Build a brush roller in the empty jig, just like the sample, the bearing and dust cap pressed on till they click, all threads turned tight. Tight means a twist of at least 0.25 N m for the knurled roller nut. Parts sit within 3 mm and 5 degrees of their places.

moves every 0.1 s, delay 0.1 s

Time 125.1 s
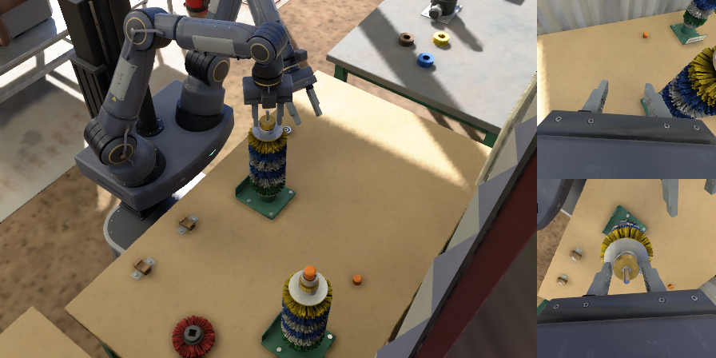C550 R503720475500600500598500519046e433674507 L531738496540562433414500449055e484677606

R499499500500459500500
R499499500500476500500
R499499499500490500500
hold
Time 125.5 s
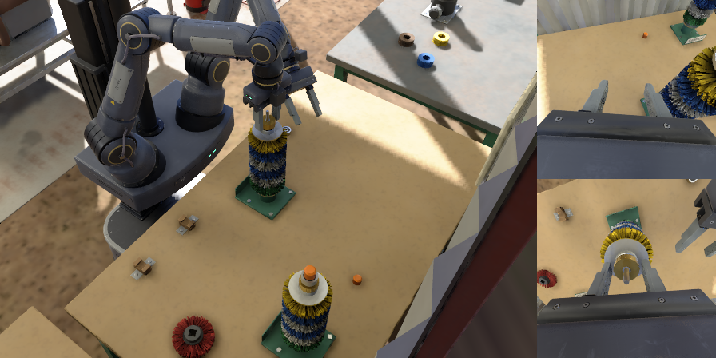C550 R503720475500600500571500571039e431673502 L531738496540562433414500449055e484678607

hold
R498499500
hold
R498499500500500499490
hold
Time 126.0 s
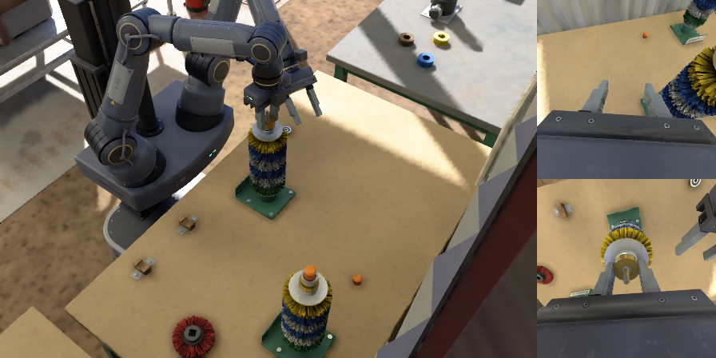C550 R503720475500600500569500572035e430673502 L531738496540562433414500449055e484678607

R499499500
R499499500500500500500
hold
hold
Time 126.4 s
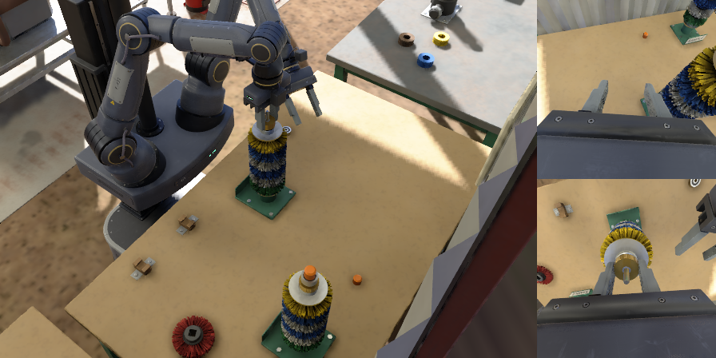C550 R503720475500600500569500573035e430673502 L531738496540562433414500449055e484678607

R499499500500506500500
R499499500500514500500
R498499500500531499500
R498499500500547499500e507506515
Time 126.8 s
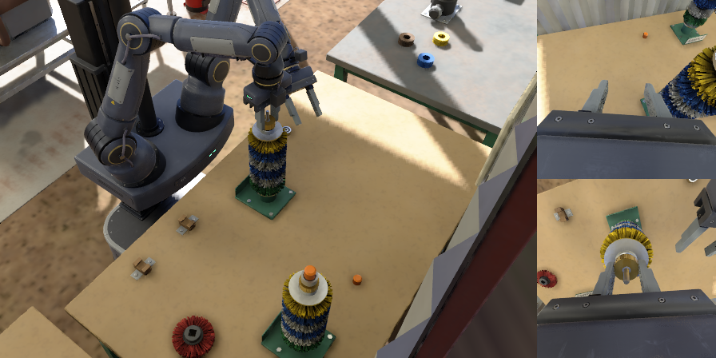C550 R503720475500600500575500566035e431673503 L531738496540562433414500449055e484678607

R499499500500557500500
R499499500500559500500
R499499500500559500500
R498499500500557500500
